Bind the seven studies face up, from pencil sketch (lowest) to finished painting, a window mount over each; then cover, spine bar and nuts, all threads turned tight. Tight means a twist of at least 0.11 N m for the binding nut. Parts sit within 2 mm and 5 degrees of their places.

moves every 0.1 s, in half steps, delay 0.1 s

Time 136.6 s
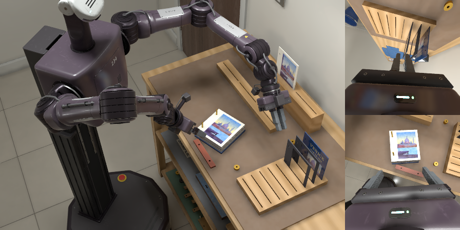C548 R499838537544583535572491431110e449725464 L580825519525570433589512545012e511768621

L515500487e506494472
L502498497501500496500
hold
hold
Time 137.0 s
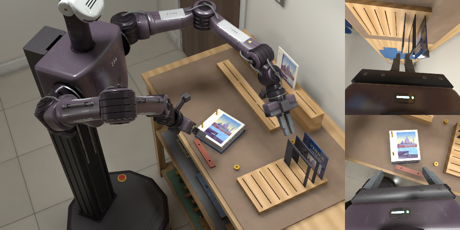C548 R499838537544583535572491431110e449725464 L584826515530571436591500542012e513766615

hold
hold
hold
L496500499
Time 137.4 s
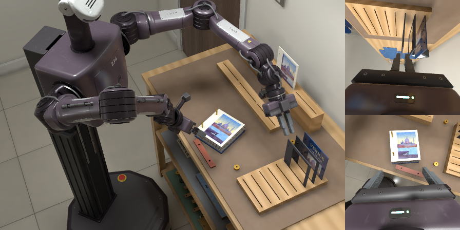C548 R499838537544583535572491431110e449725464 L584825515530570436591500542012e512766615

hold
hold
hold
L504524485500500500504
L509550472
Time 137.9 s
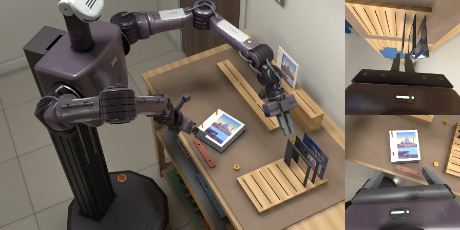C548 R499838537544583535572491431110e449725464 L584826515530570436591500542012e512766615

L507552475
L504534485
L499516494
hold
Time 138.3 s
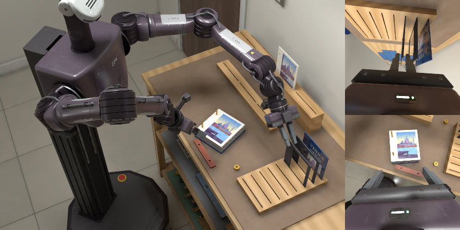C548 R499838537544583535572491431110e449725464 L587836510530571436591500542016e513771609

hold
hold
hold
hold
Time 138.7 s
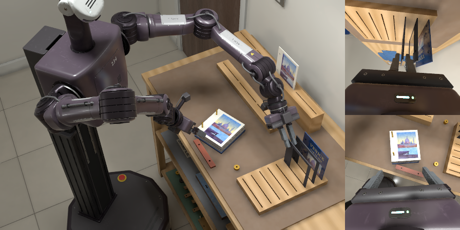C548 R499838537544583535572491431110e449725464 L587836510530570436591500542016e513771608

L496498499500500500484
hold
hold
hold
